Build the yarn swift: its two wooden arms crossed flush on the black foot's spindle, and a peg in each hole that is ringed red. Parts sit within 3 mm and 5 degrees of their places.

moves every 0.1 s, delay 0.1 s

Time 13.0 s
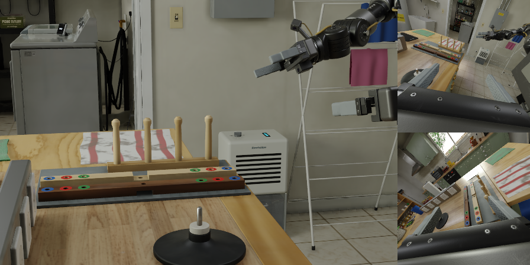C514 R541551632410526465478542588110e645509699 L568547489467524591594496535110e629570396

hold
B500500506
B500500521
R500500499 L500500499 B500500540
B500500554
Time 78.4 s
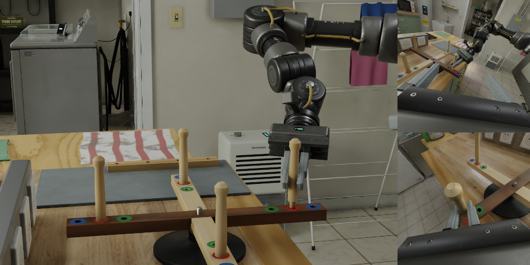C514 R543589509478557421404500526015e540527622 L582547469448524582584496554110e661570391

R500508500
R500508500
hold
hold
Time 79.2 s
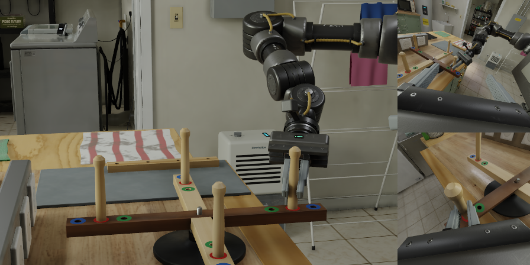C514 R543592509478558421404500526015e540530622 L582547469448524582584496554110e661570391

R500500501
R500500502
R499500503
R499500504
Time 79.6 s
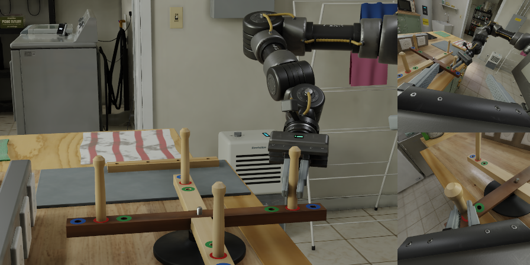C514 R543592509478557421404500526015e540530622 L582547469448524582584496554110e661570391

R499500504
R500500503
R500500502
R500500500
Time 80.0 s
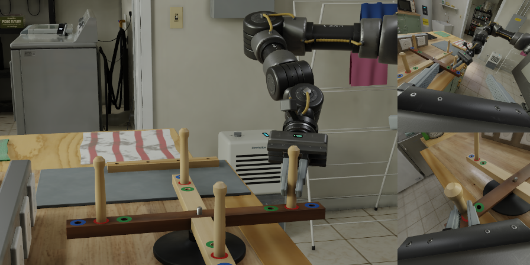C514 R542592511478557421404500526015e540530624 L582547469448524582584496554110e661570391

R500500499
R501500498
hold
hold
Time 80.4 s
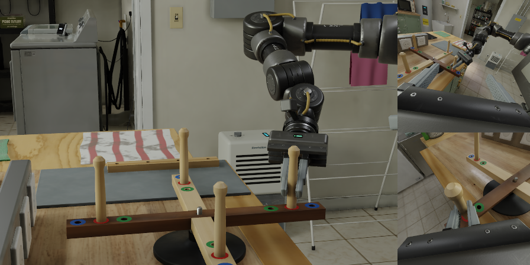C514 R543592510478557421404500526015e540530623 L582547469448524582584496554110e661570391

hold
R500500500500500500529
hold
hold
hold
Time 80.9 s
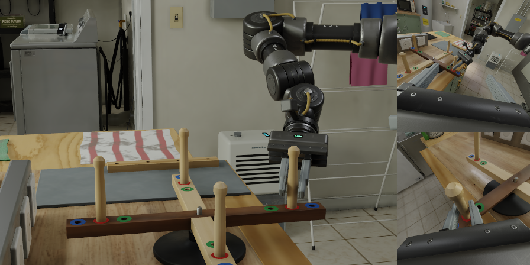C514 R543592510478557421404500526031e540530623 L582547469448524582584496554110e661570391

hold
hold
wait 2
R504495512e503491510
R507489526e508487526
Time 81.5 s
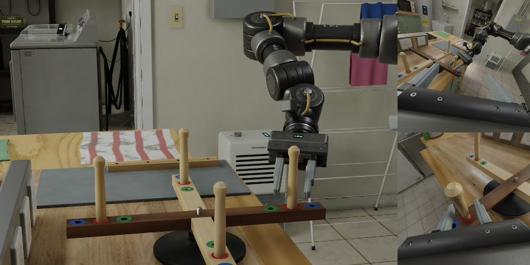C514 R543592510478557421404500526044e540530623 L582547469448524582584496554110e661570391

R511479538500498500500e514485541
R513471543500495499540e520480549
R513461538500491500540e523472547
R511455529500488500540
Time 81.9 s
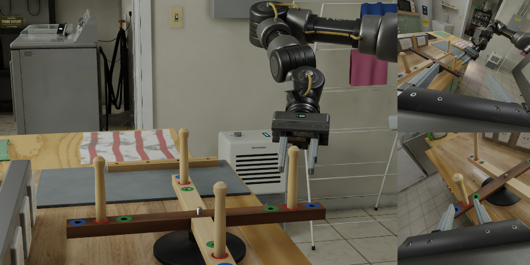C514 R547583525482557420403500523046e545524637 L582547469449524582584496554110e661570391

R508457518500487500540
R506467512501489499540
R503480507501493500528
R501491504500497500500
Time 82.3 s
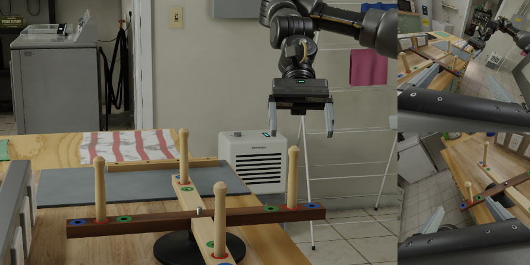C514 R550568532494558419400500507103e553515650 L582547469448524582584496554110e661570391

hold
hold
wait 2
R500499500
hold
